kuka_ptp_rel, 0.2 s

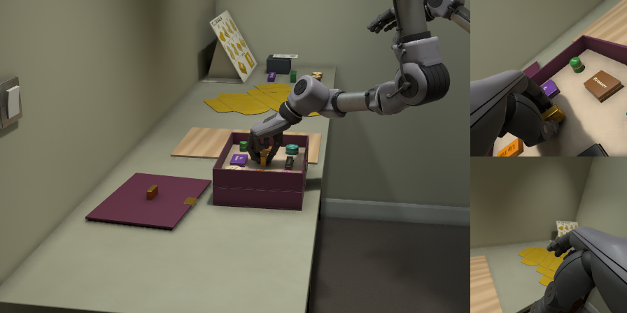R joints -18 10 137 20 -55 21, 431 -227 334, 38 42 -82, 92 -13 36, 96, tips 15 -12 123, 26 105 124, 5 106 125, -16 106 122, -40 102 103. L joints -24 -2 99 -37 -47 60, 324 327 79, 6 3 -100, -74 -67 -6, 9, tips 15 -36 123, 22 -60 125, 5 -59 125, -12 -43 56, -28 -40 50. Torso joints 648. Base. Camera -984 1381 676, 76 -56 -33, -59 -81 0

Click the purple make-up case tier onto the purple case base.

L: PTP_REL {A1 0.16, A2 0.16, A3 -0.81, A4 -0.22, A5 0.51, A6 0.57}
L: GRIP(0.0)
L: SET_thumb({thumb_x -1.5, thumb_y 15.2, thumb_z 9.7})
L: SET_index({index_x 0.0, index_y -7.4, index_z 3.4})
L: SET_middle({middle_x 0.0, middle_y -7.4, middle_z 5.1})
